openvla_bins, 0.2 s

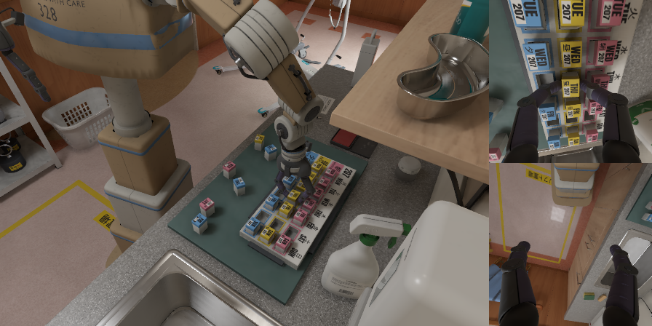R -495 -163 682, -1 71 70, 94 26 -24, 126, tips 0 -74 146, 0 74 147. L 138 91 869, 11 76 64, 82 30 -49, 26, tips 0 22 146, 0 -21 146. Base. Camera 1640, 1 -71 -70

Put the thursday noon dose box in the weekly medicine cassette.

128 128 128 128 128 128 255 128 128 128 128 128 128 128 120 121 128 128 128 63 128 129 128 128 128 128 128 128 128
